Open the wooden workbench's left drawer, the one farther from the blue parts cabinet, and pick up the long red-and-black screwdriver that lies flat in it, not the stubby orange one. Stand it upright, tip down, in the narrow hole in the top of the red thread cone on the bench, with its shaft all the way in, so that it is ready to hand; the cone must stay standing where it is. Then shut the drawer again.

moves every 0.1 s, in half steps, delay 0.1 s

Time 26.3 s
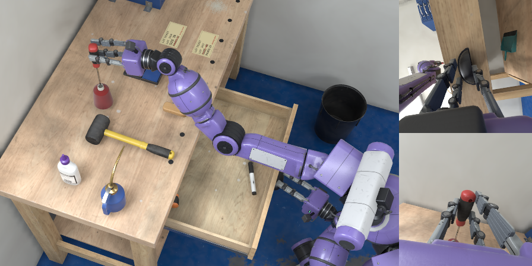C559 R433836531405517525525498597032e544883480 L600939467421499561500600501033e618954352

R496500493e495498480
R497502495e496500482
R501506497e495502485
R501510497e496506487
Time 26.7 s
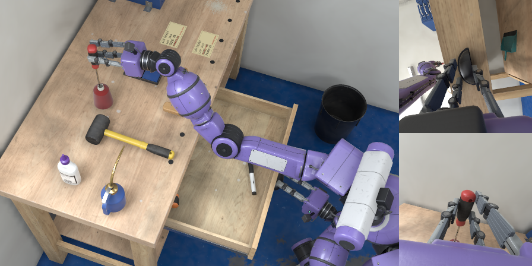C559 R432837529405517525525498597032e542881476 L600939467421499561500600501033e618954352

R500510500e497506490
R500500500500500500500
R496500500
hold
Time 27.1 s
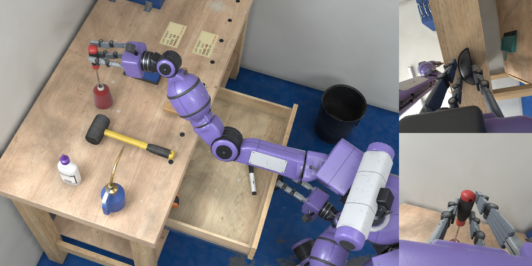C559 R433837529404516525525498597032e542882474 L600939467421499561500600501033e618954352

hold
R500502500500500500500
hold
hold
R497498499
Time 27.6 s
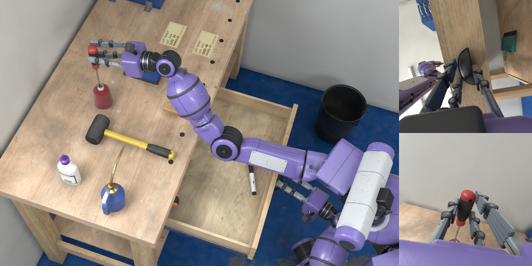C559 R433837529404516525525498597032e542882474 L600939467421499561500600501033e618954352

R499496498
R502496499
R505496502
R505496502
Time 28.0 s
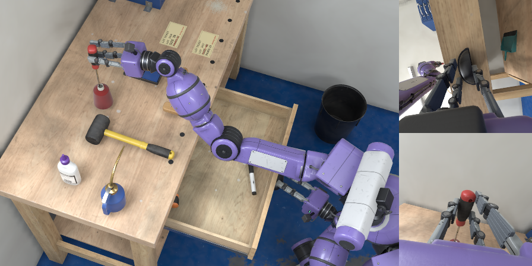C559 R433836529405517525525498597032e542881474 L600939467421499561500600501033e618954352

R505498502
hold
hold
hold
R502500499
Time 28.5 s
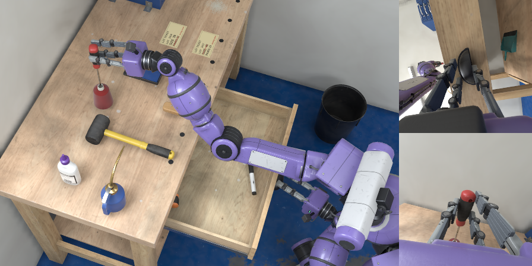C559 R433836529405517525525498597032e542881474 L600939467421499561500600501033e618954352

R502502499
R503504501
R501506502
R498508501e497502490
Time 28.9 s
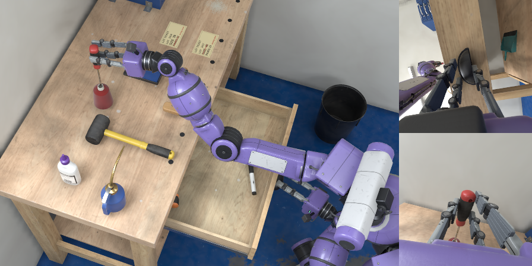C559 R434837530405516525525498597032e542882474 L600939467421499561500600501033e618954352

R498510501e495498485
R497508499e496500488
R498508501
R497510499
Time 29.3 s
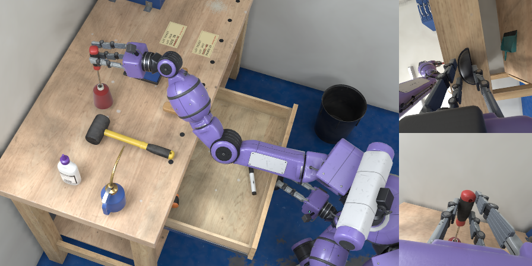C559 R433839530405517525525498597032e541882472 L600939467421499561500600501033e618954352

R498508501
R498506501
hold
hold
